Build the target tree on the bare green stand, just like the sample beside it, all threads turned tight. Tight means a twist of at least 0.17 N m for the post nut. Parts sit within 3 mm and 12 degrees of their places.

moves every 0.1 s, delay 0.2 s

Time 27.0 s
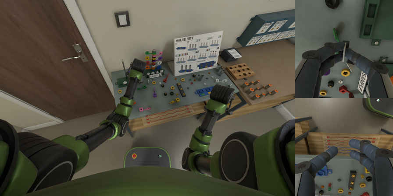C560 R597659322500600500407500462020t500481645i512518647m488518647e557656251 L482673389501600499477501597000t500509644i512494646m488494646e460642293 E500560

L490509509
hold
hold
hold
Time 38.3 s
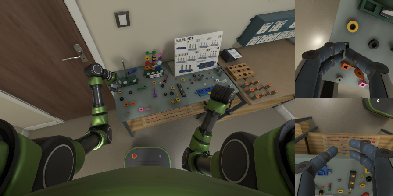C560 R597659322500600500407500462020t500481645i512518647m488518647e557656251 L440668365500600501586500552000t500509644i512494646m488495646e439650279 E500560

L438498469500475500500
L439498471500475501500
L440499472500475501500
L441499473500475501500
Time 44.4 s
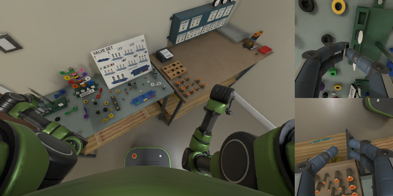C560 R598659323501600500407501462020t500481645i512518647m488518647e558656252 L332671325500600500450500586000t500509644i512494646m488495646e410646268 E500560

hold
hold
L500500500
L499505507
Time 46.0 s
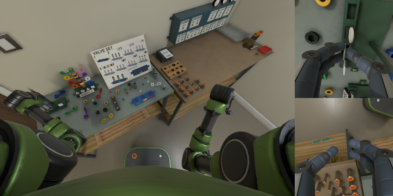C560 R598659323500600500407500462020t500481645i512518647m488518647e558656252 L330678333500600500448500586000t500509644i512494646m488495646e408645271 E500560

L502504503
L501504503500503500500
L501505502
L501505501
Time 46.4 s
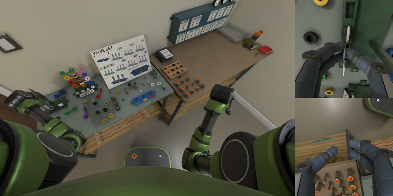C560 R598659323500600500407500462020t500481645i512518647m488518647e558656252 L330678334500600500450500587000t500509644i512494646m488495646e408645271 E500560

L501506500
L501506499
L501505499
L501505499
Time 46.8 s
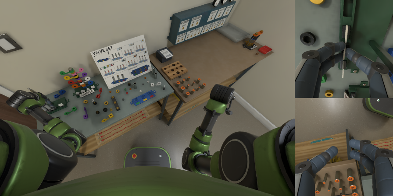C560 R598659323500600500407500462020t500481645i512518647m488518647e558656251 L330681334500600500452500587000t500509644i512494646m488495646e408645271 E500560

L501507499
L501508499
L500499499
L500499499
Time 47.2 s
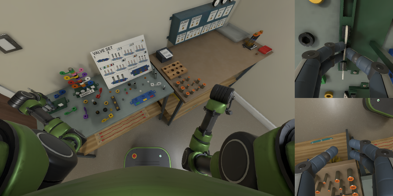C560 R597659323500600500407500462020t500481645i512518647m488518647e557656252 L330682335500600500451500587000t500509644i512495646m488495646e408645271 E500560

hold
hold
hold
hold
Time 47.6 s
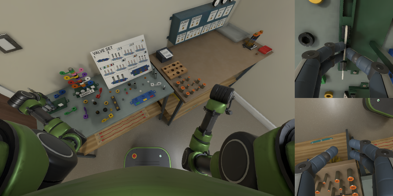C560 R598659323500600500407500462020t500481645i512518647m488518647e558656252 L330681335500600500452500587000t500509644i512494646m488495646e408645271 E500560

hold
L501498499
L501497498501501500500
L501497497501501499500
L500498497502502498500
L500500497
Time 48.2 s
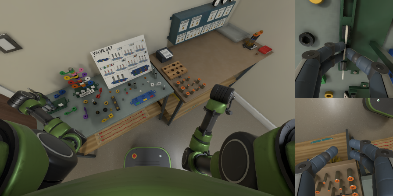C560 R598659323500600500407500462020t500481645i512518647m488518647e558656252 L330681334500600500452500588000t500509644i512494646m488495646e408645271 E500560

L500502498
L500504499
L501505500
L501507500
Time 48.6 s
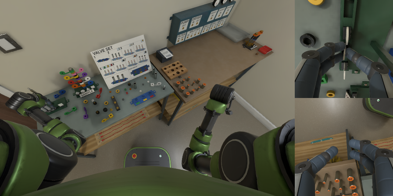C560 R598659323500600500407500462020t500481645i512518647m488518647e558656252 L330681334502600502453500588000t500509644i512494646m488495646e408645271 E500560

L501508499
L500500499
hold
hold
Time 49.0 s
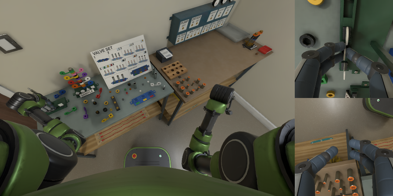C560 R597659323500600500407500462020t500481645i512518647m488518647e557656252 L330682334501600502453499588000t500509644i512495645m488495646e407645271 E500560

hold
L501500499
hold
L501499499
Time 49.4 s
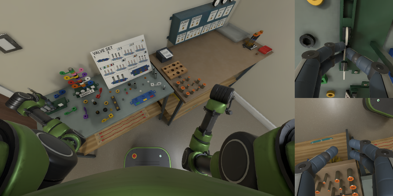C560 R598659323500600500407500462020t500481645i512518647m488518647e558656252 L330681334502600502453500588000t500509644i512494646m488495646e407645271 E500560

L501498499
L501497500500499499500
L501497500500496499500
L501498500501495498500
L501501500
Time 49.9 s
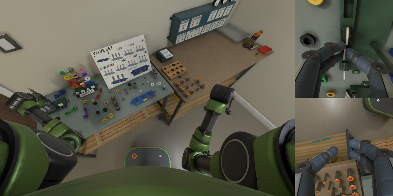C560 R598659323500600500407500462020t500481645i512518647m488518647e558656252 L330681334503600501453500588000t500509644i512494646m488495646e407645271 E500560

L501503499
L501504499
L501506499
L501507499
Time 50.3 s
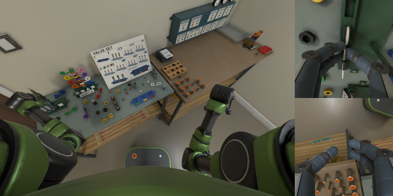C560 R598659323500600500407500462020t500481645i512518647m488518647e557656252 L330681334504600502449500586000t500509644i512494646m488495646e407644271 E500560

L500499499
L500499499t500488495i500507498
hold
hold
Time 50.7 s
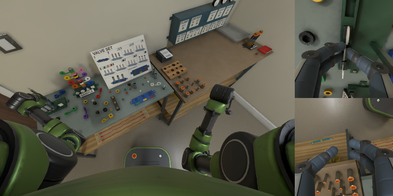C560 R597659323500600500407500462020t500481645i512518647m488518647e557656252 L330681334504600502449500586000t500509644i512495645m488495646e407644271 E500560

hold
L501500499
hold
hold
L501501499
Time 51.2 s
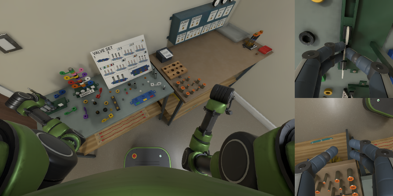C560 R598659323500600500407500462020t500481645i512518647m488518647e557656252 L330681334504600502449500586000t500509645i512494646m488495646e407644271 E500560

hold
L501499499
L501499500
hold
L501498499
L501498498
hold
L501500499
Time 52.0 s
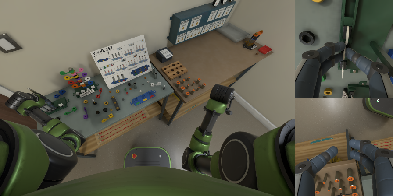C560 R598659323500600500407500462020t500481645i512518647m488518647e558656252 L330681334504600502449500586000t500509645i512494646m488495646e407644271 E500560

hold
L501501499
hold
hold
L500501500
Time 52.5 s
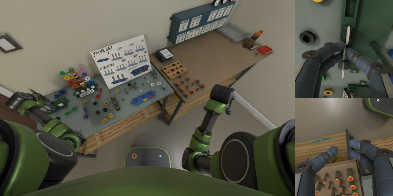C560 R598659323500600500407500462020t500481645i512518647m488518647e557656252 L330681334504600502449500586000t500509645i512494646m488495646e407644271 E500560

L499500499
L499499498
L499499499
L499498500
L499498501
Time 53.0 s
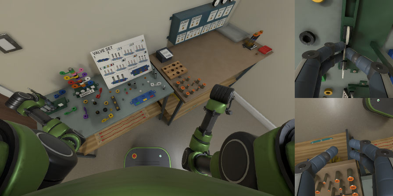C560 R597659323500600500407500462020t500481645i512518647m488518647e557656252 L330681334504600502449500586000t500509645i512494646m488495646e407644271 E500560

hold
L501496501
L502497500
L502498500
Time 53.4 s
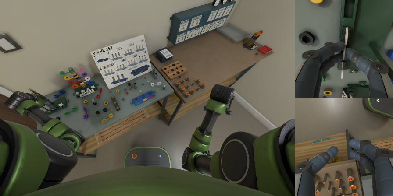C560 R598659323500600500407500462020t500481645i512518647m488518647e558656252 L330681334504600502449500586000t500509645i512494646m488495646e407644271 E500560

L501500499
L501501499
L501502499
hold
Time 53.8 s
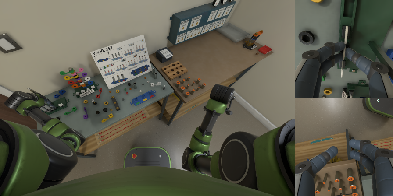C560 R598659323500600500407500462020t500481645i512518647m488518647e558656252 L330681334504600502449500586000t500509645i512494646m488495646e407644271 E500560

L501502499
hold
L501501499
L502500499
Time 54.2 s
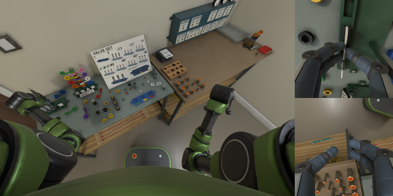C560 R597659323500600500407500462020t500481645i512518647m488518647e557656252 L330681335504600502449500586000t500509645i512494646m488495646e407644271 E500560

L503499499
hold
L503498499
L502498498
hold
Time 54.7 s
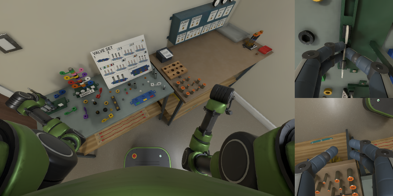C560 R598659323500600500407500462020t500481645i512518647m488518647e558656252 L330681334504600502449500586000t500509645i512494646m488495646e407644271 E500560

L501497497
hold
hold
L500499498
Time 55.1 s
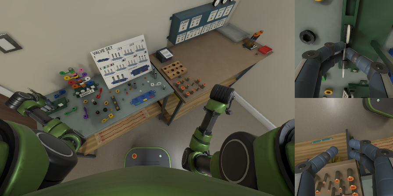C560 R598659323500600500407500462020t500481645i512518647m488518647e558656252 L331681334504600502449500586000t500509645i512494646m488495646e408645271 E500560

L500500499
L500501499
L501501499
L501502499
hold
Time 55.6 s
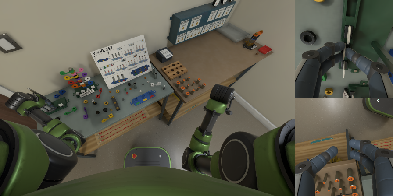C560 R598659323500600500407500462020t500481645i512518647m488518647e558656252 L331681334504600502449500586000t500509645i512494646m488495646e407645271 E500560

L500501500
hold
L500499499
L500499498
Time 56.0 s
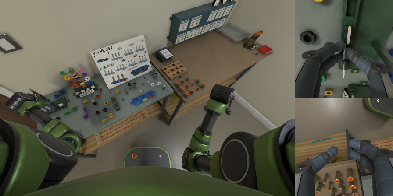C560 R597659323500600500407500462020t500481645i512518647m488518647e557656252 L330681334504600502449500586000t500509645i512494646m488495646e407645271 E500560

L499499498
L498498499
hold
L500499498
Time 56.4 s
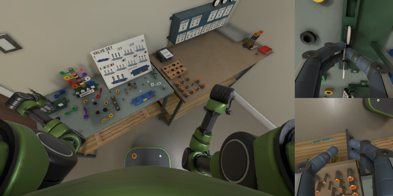C560 R598659323500600500407500462020t500481645i512518647m488518647e558656252 L330681334504600502449500586000t500509645i512494646m488495646e407645271 E500560

L501500498
L501501498
L501502499
hold
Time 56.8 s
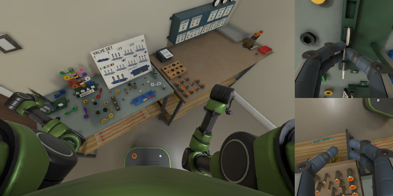C560 R598659323500600500407500462020t500481645i512518647m488518647e558656252 L330681333504600502449500586000t500509645i512494646m488495646e407644271 E500560

L501501499
L501500500
L500499500
hold
L499498500
L499498501t500489495i500509496
